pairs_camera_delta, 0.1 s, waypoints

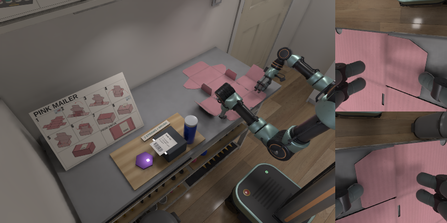R 547 -126 1278, -38 80 47, -69 10 -72, 64, tips 0 -43 139, 12 39 140, -12 39 140. L 343 -2 1170, 36 35 86, -69 73 0, 65, tips 0 43 139, 12 -39 140, -12 -39 140. Base. Camera 913, 0 -65 -76

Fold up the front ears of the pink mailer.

R: position x=-2 y=-1 z=-4 rotation rx=-0.3 ry=-0.3 rz=+0.0 grip=-2 thumb thumb_x=+0 thumb_y=+2 thumb_z=+1 index index_x=+0 index_y=+0 index_z=+0 middle middle_x=+0 middle_y=+0 middle_z=+0 | L: position x=+2 y=-5 z=-2 rotation rx=+0.2 ry=+0.7 rz=-0.3 grip=-2 thumb thumb_x=+0 thumb_y=-3 thumb_z=+0 index index_x=+0 index_y=+0 index_z=+0 middle middle_x=+0 middle_y=+0 middle_z=+0 | base forward=+0 left=+0 turn_left=+0.0
